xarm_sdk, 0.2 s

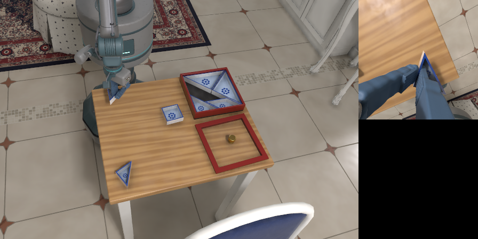R 454 -10 68, 1 0 -100, -60 -80 0, 2. Base. Camera 1236 44 1007, -56 15 -81, 13 99 9
arm.set_servo_cartesian([453.8, -10.5, 68.4, -179.7, -0.4, -36.6])
arm.set_gripper_position(20)
base.move(0.0, 0.0, 0.0)

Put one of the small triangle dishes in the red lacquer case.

arm.set_servo_cartesian([443.8, 51.2, 75.4, -179.8, -0.1, -36.4])
arm.set_gripper_position(0)
